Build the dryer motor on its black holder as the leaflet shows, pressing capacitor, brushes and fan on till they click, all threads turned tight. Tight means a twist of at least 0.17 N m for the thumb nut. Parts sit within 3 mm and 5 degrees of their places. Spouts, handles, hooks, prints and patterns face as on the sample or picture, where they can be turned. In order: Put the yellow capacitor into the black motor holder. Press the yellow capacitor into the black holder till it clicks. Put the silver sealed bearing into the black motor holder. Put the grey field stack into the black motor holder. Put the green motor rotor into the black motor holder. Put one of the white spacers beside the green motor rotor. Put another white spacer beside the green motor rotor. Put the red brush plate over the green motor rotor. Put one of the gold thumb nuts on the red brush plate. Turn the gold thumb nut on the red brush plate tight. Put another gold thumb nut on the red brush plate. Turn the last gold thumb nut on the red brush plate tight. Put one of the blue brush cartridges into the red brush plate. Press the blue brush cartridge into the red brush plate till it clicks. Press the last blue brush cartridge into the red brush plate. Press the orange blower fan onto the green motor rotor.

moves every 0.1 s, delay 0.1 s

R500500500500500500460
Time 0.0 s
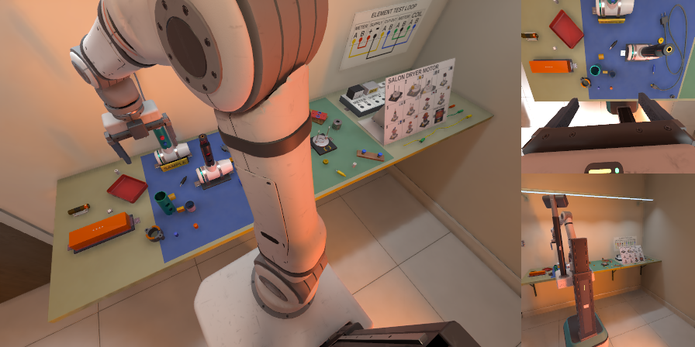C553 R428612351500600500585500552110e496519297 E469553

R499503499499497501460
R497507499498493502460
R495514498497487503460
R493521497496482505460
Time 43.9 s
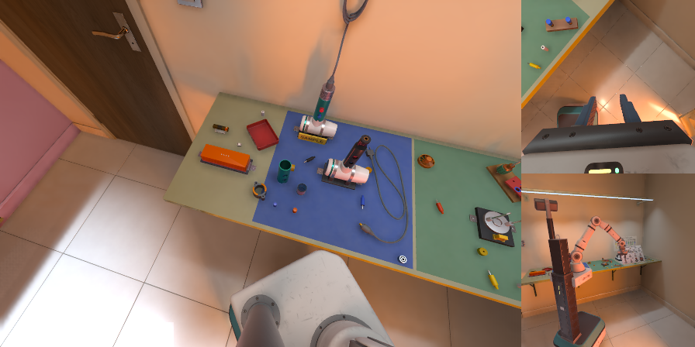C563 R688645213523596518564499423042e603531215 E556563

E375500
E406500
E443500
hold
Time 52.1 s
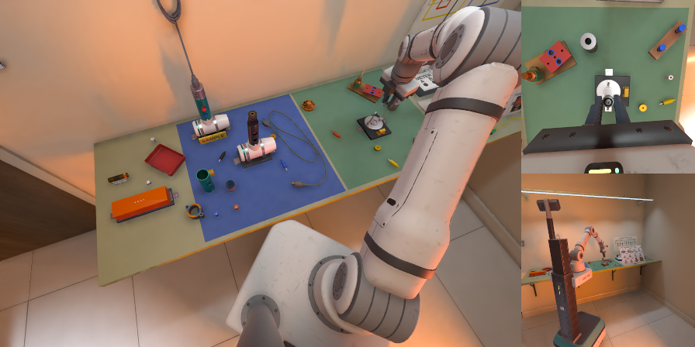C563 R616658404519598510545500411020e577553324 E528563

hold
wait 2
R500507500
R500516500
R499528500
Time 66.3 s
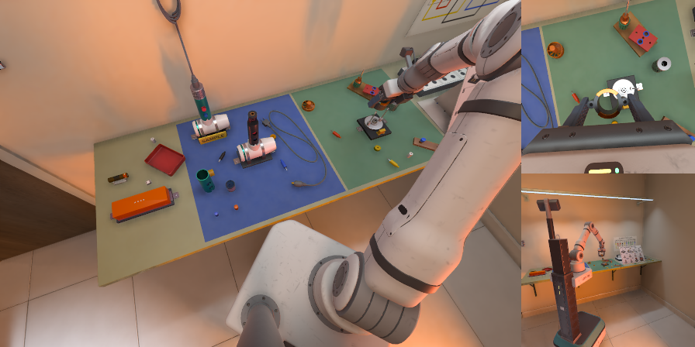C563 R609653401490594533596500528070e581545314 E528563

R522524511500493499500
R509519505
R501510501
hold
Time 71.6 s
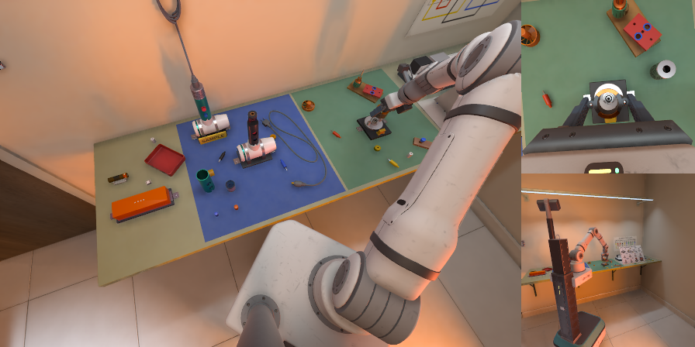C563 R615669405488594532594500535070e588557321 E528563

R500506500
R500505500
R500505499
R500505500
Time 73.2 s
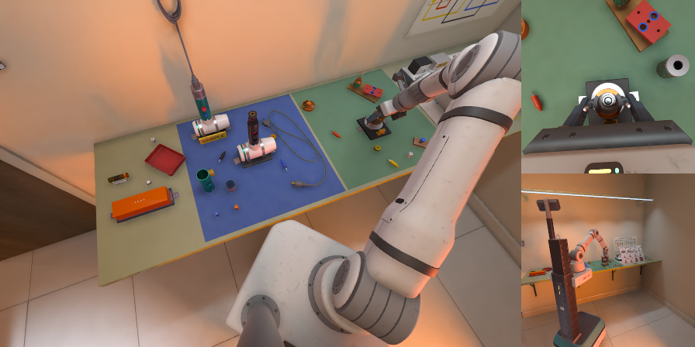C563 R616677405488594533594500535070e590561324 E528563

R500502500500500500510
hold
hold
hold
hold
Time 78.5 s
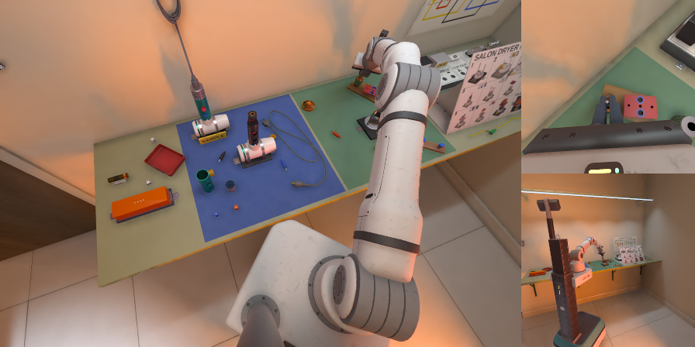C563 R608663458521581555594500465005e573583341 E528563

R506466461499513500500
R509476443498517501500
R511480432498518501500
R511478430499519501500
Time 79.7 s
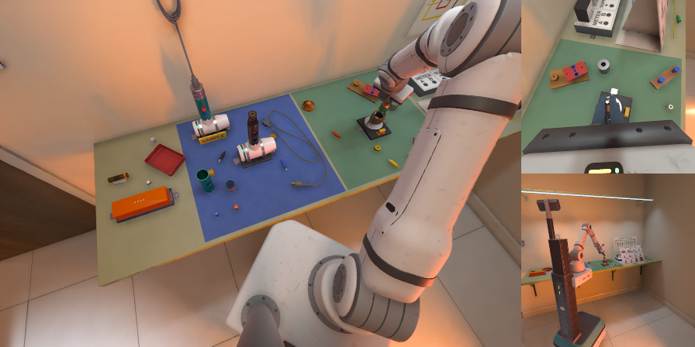C563 R617656405546581537562500422005e570545318 E528563

R499511499
hold
hold
hold
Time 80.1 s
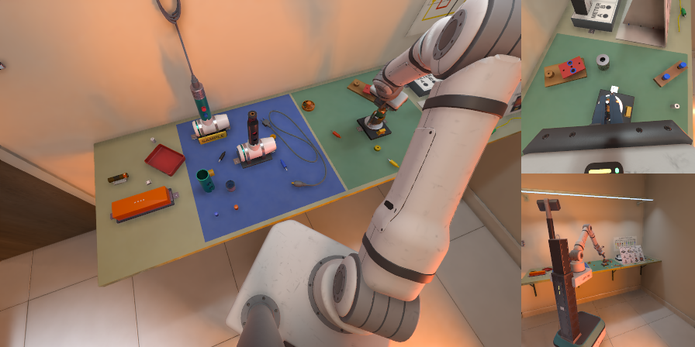C563 R617659405546581537563500422005e571547320 E528563

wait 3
R500501500
R500503500
R500504500
R500504500
R500505499
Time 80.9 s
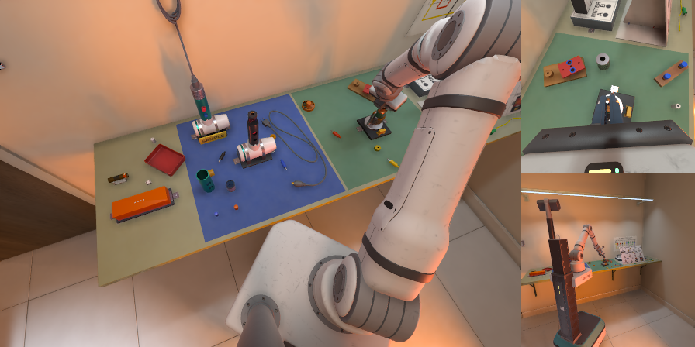C563 R617661405546581537563500422005e571548321 E528563

R500506499
R500506500
R500505500
R500505500
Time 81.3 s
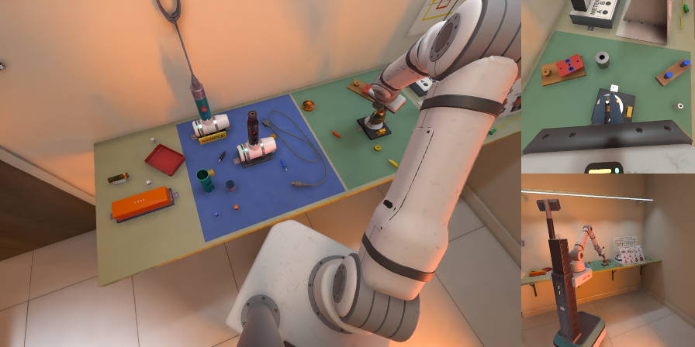C563 R617663405546581537563500422005e571549322 E528563

R500505499
R500506499
R500507500
R500507500
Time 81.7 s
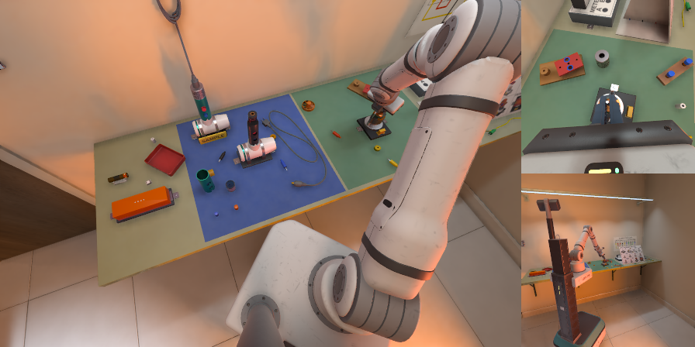C563 R617665405546581537563500422005e572550323 E528563

R500508500
R500509500
R500510500
R500510500
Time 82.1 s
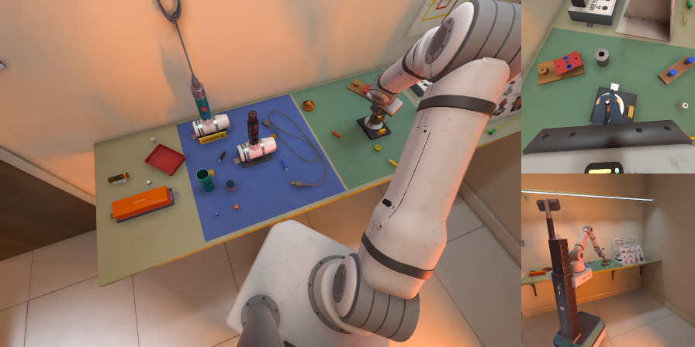C563 R617667406546580537563500422005e572551324 E528563

R500513500
R500515500
R500518500
R501520500
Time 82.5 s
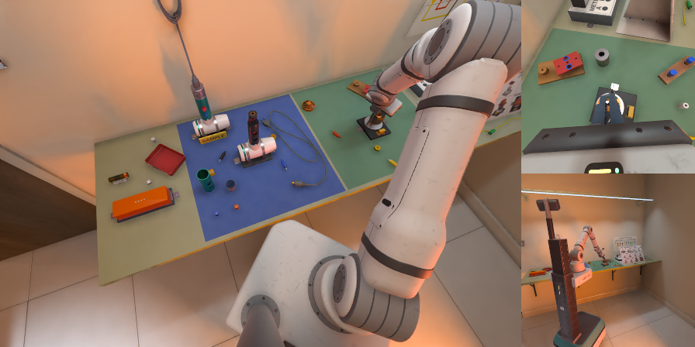C562 R617667406547580538563500422005e572552325 E528563

R501502502500500500500
R501502501499500501500
hold
hold
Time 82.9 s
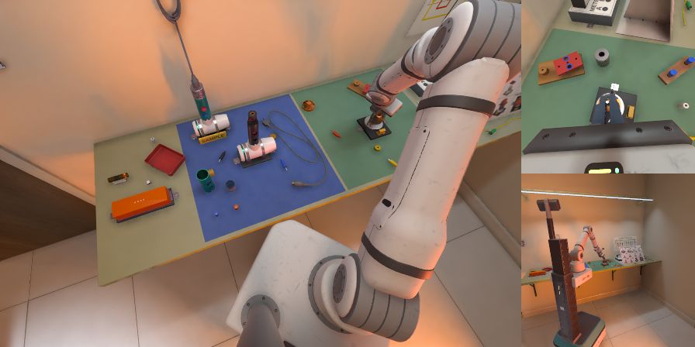C563 R617666405546580537563500422005e572551323 E528563

hold
hold
R500501500
R500500500499501501513
hold
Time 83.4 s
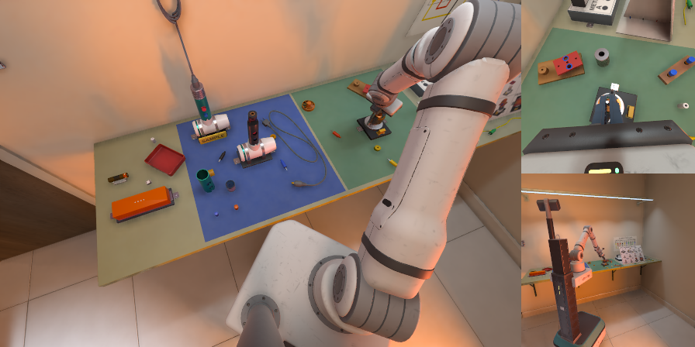C563 R617666405546580537563500422005e572551324 E528563

R500500500500500500500
hold
hold
hold
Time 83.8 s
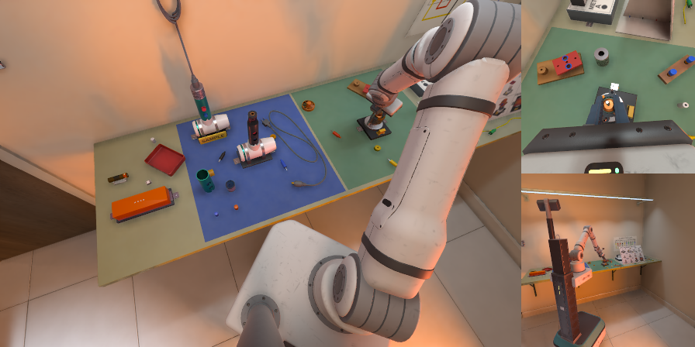C563 R617667405546581537562500422018e572551324 E528563

R500491500
R501480499
R506468495499503501500
R512465488498507502515
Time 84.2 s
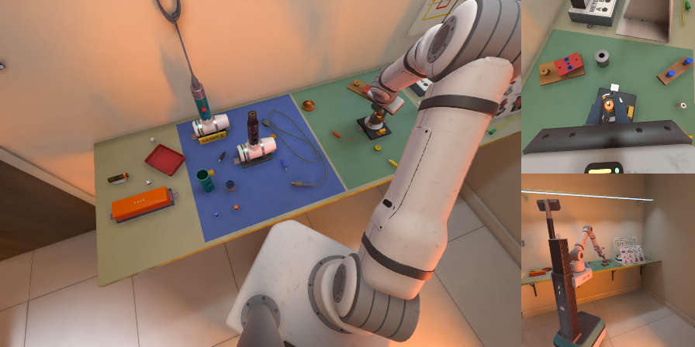C563 R617662405546581537562500422018e571547320 E528563

R523478473497511504500
R532497458497513505500
R536513448497513506500
R534519447497512505500
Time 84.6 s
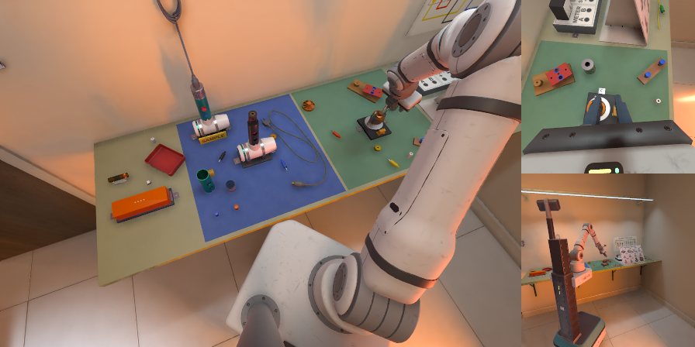C563 R627655393546585527550500413033e576542314 E528563

R531520447497511505500
R529519449498510505500
R525521457498509504500
R518523468498508503500
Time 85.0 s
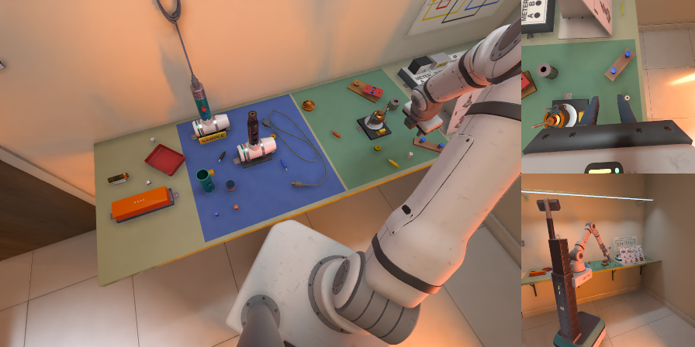C563 R640663373543589518536501407033e585542309 E528563

R510522482499505502500
R504517492500503501500
R501509498
hold
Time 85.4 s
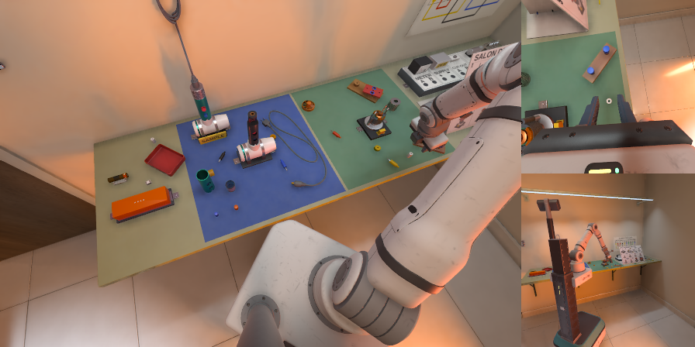C563 R643671366542590514530501405033e588545310 E528563

R500500501
hold
hold
R499508500
R499518500
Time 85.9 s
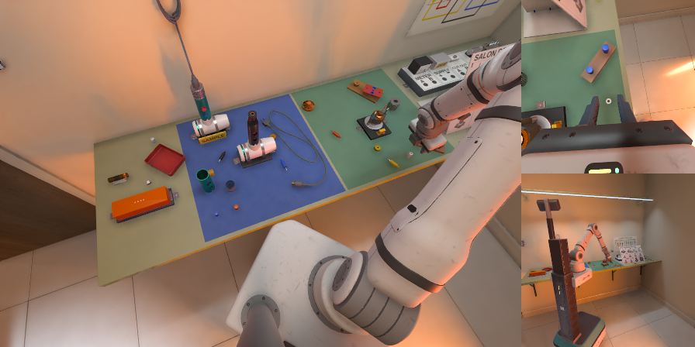C563 R643672366542590514530500405033e589546311 E528563

R499527500
R500529500
R500524500
R500517500
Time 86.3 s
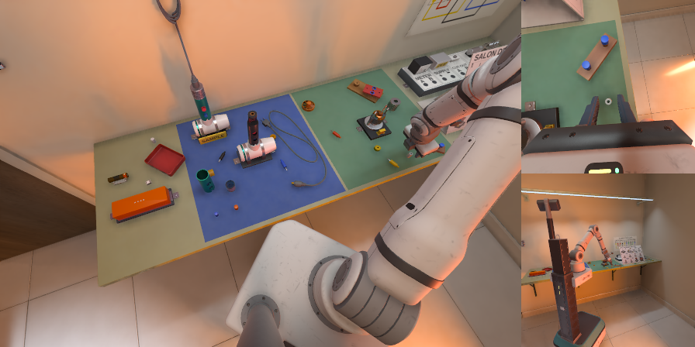C563 R643682366542590514530500405033e592553316 E528563

R500509500
hold
hold
R500499500500500500467
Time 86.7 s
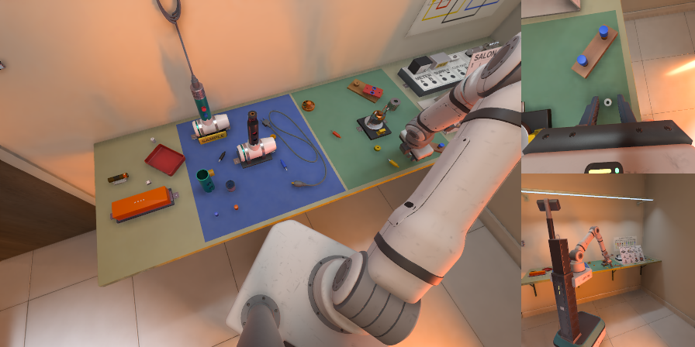C563 R643685366542590514530500405033e592554317 E528563

hold
hold
hold
hold
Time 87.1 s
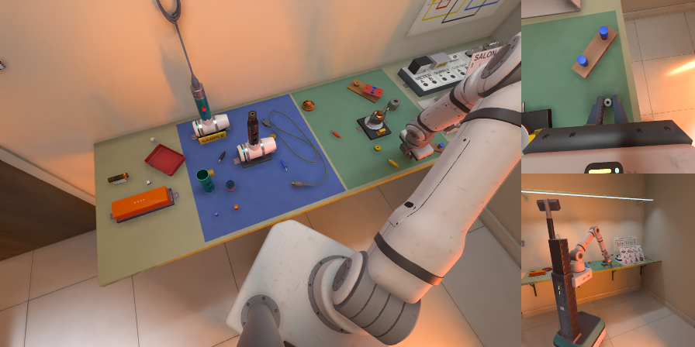C563 R643685366542590514530500405013e592554317 E528563

hold
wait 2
R500491500
R499481502
R494471510
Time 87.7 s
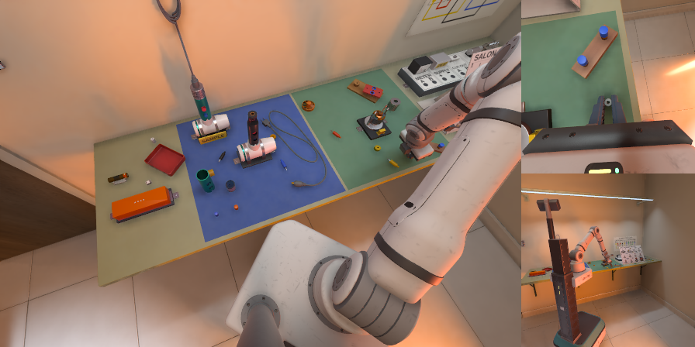C563 R643683366542590514530500405012e591552315 E528563

R489468521500499500500
R482469537
R478472547500498500500
R475473552
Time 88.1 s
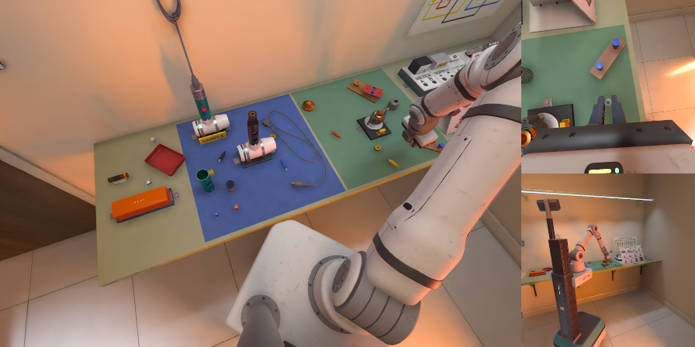C563 R638671377542590514531500405012e584548316 E528563

R475471551500498500500
R476468549500498500500
R478469546500498500500
R481482539
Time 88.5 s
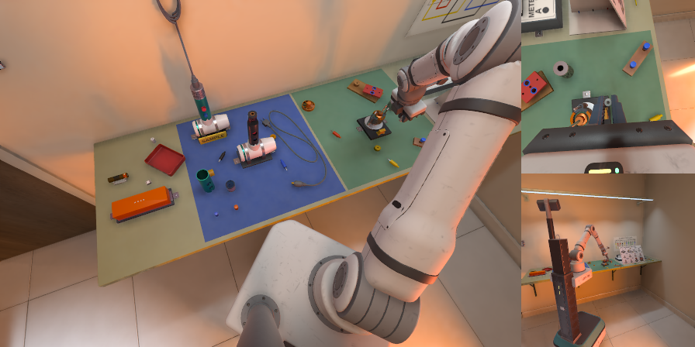C563 R628659396542590515534500406012e576550321 E528563

R485497530500499500500
R492509517
R498512507
R500509501
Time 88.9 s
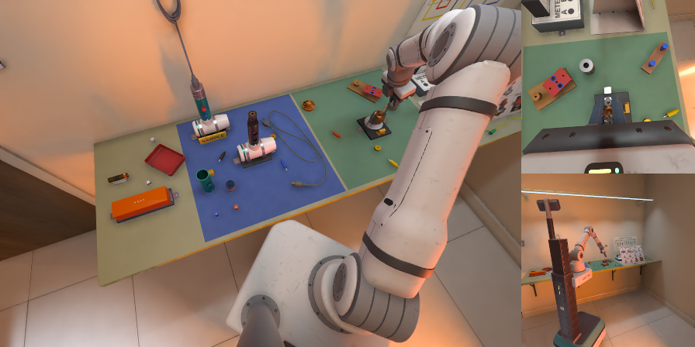C563 R623658407541590515535500406012e575554325 E528563

hold
hold
hold
hold
hold
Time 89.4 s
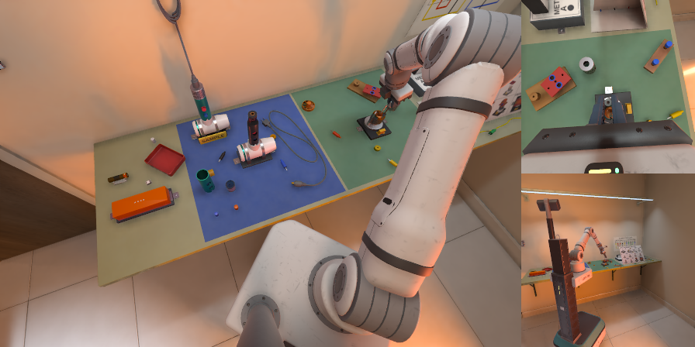C563 R623660407541590515535500406012e575555326 E528563

hold
R500501499
R500503499
R500505500
R500506500
R500506500
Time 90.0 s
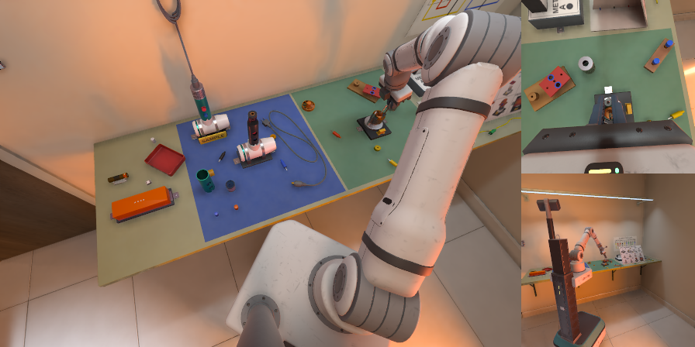C563 R623662407541590515535500406012e575556326 E528563

R500506500
R500506500
R500506500
R500506500
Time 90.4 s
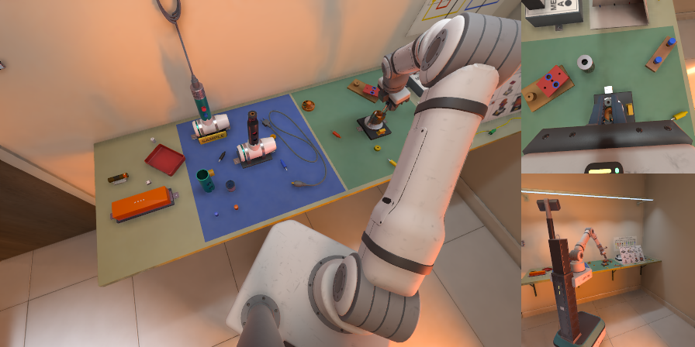C563 R623664407541590515535500406012e575557327 E528563

R500506499
R500506500
R500506500
R500506500
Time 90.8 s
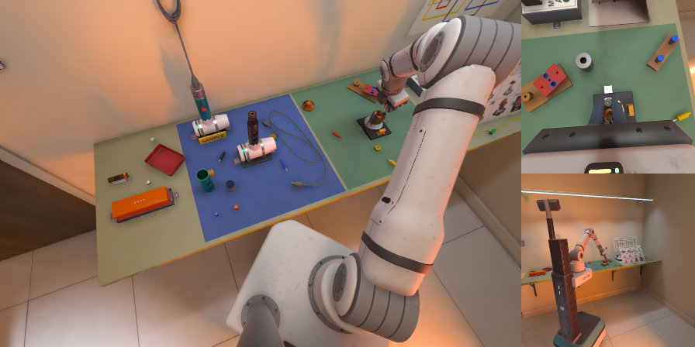C563 R623667407541590515535500406012e575558328 E528563

R500506499
R500506499
R500506500
R500506500
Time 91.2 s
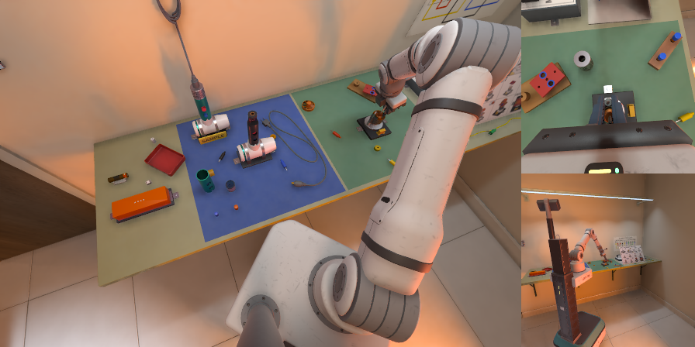C563 R623669407541590515535500406012e576559329 E528563

R500506500
hold
hold
hold
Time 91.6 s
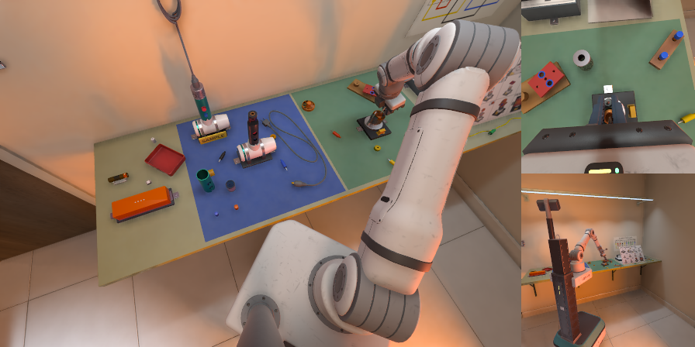C563 R623670407542590516535500406012e576560329 E528563

R500501500500500501510
hold
hold
hold
hold
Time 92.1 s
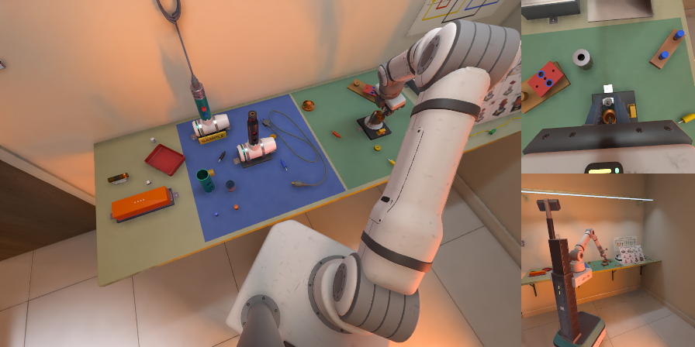C563 R623671407541590515535500406022e576560329 E528563

hold
hold
R500489500
R499476499500499500500
R494461499500497500500
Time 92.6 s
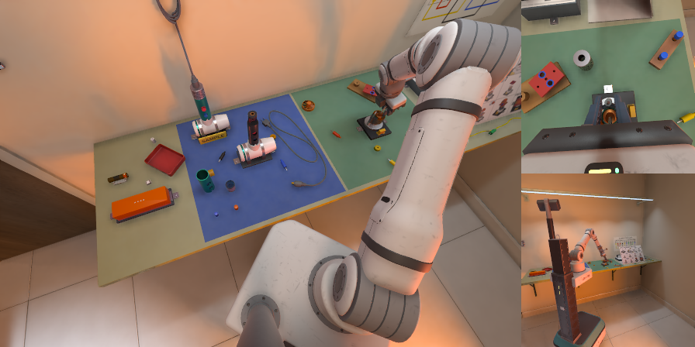C563 R623666407541590516535500406022e575558327 E528563

R486455498500493500511
R468456497500489500500
R450462495500485500500
R436470494499484501500
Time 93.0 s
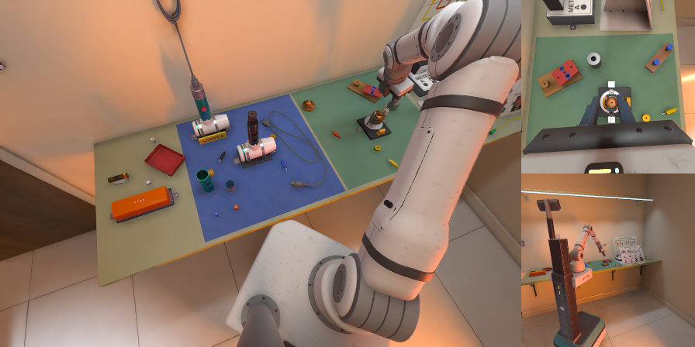C563 R611650406538590521548501412033e568545319 E528563

R431477493499485501500
R430484493499485501500
R430487493499485501500
R429489493499485501500
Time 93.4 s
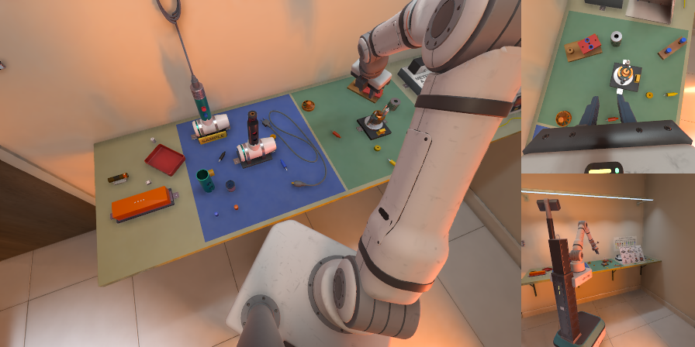C563 R584642403532590528565500424033e556536311 E528563

R429490493499485501500
R428491493499485501500
R428492493499485501500
R428493493499485501500
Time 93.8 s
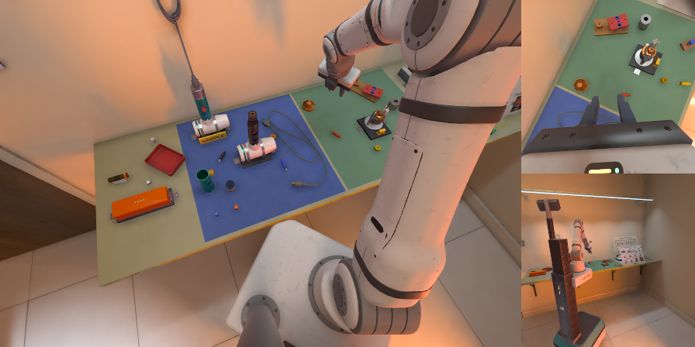C563 R555638400526591533580500439033e545531305 E528563

R428494492499485501500
R428495492500484501500
R428496491500485501500
R428498490500485501500
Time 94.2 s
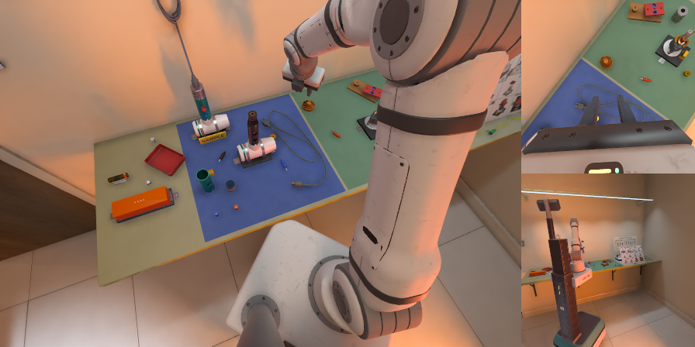C563 R527636396518591537591500457033e535529301 E528563

R428499488499486501500
R429501486499487501500
R429502485500488500500
R430505483500488500500
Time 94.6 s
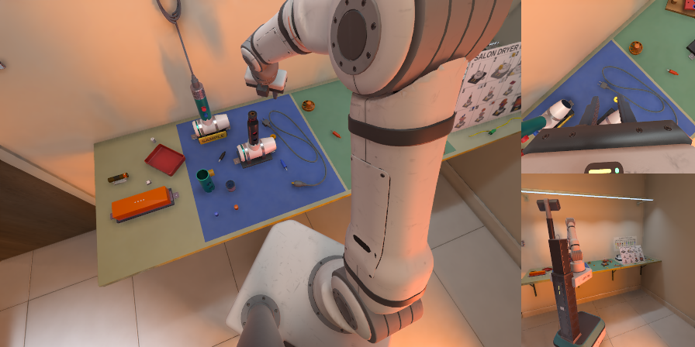C563 R498636391510591539597500475033e525530299 E528563

R431507481500489500500
R431508481501489501500
R431509481501489501500
R431512482501489501500
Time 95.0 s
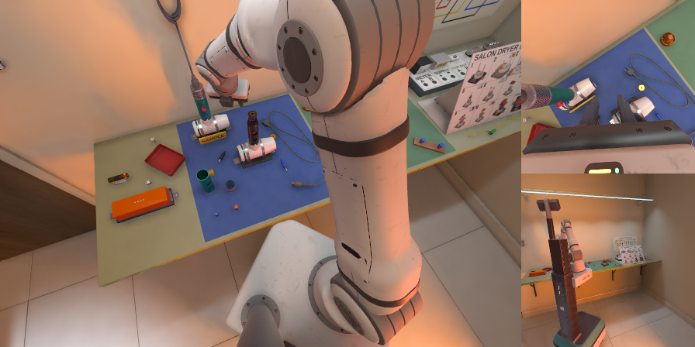C563 R471639383504591541599500490033e513533297 E528563

R431513484501488500500
R430514487501486500500
R430515490501484500500
R430517495500481501500
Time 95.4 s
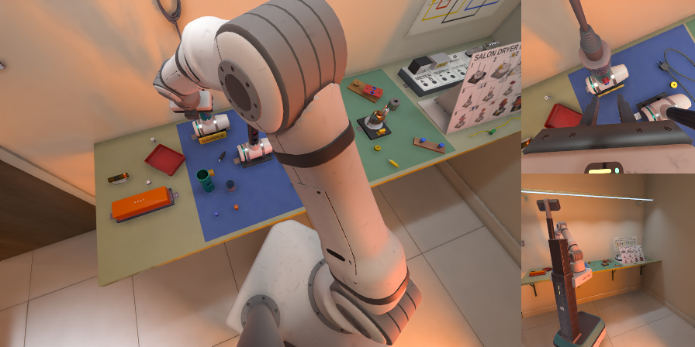C563 R443645377497590542600499508033e500541298 E528563

R429518500500478501500
R429520505501476501500
R430522508501474501500
R433526511501472501500
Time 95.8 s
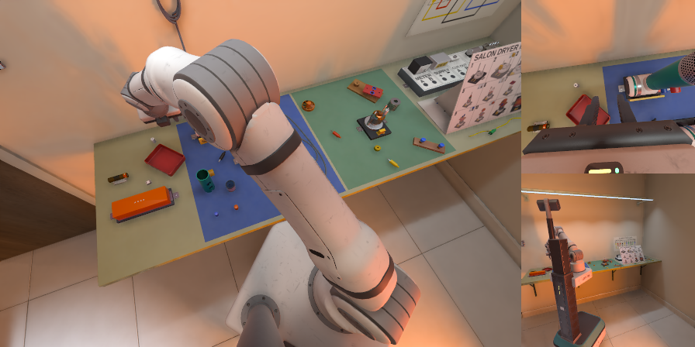C563 R415653378484590540592499539033e486555302 E528563

R437529514501472501500
R448533513501474501500
R461535511500478501500
R478530507500485501500
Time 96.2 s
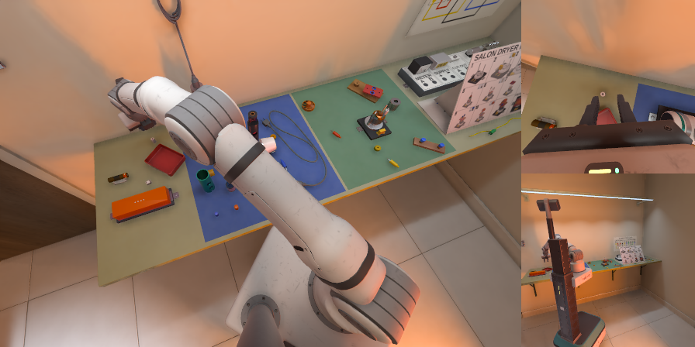C563 R393665382471590532573499568033e477577309 E528563

R490522505500491501500
R497510502
R500504501
hold
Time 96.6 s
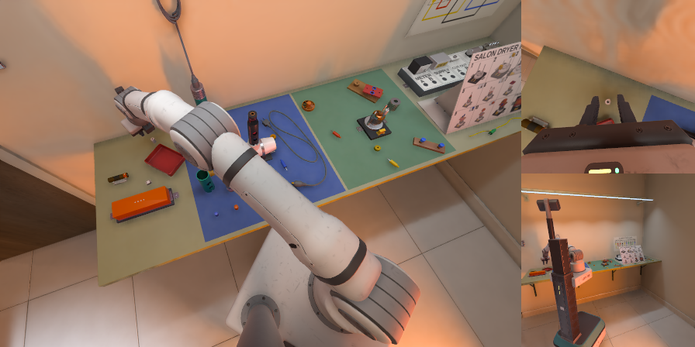C563 R390671383468590530567500574033e475583311 E528563

hold
hold
R501508499
R501518498
R501527497
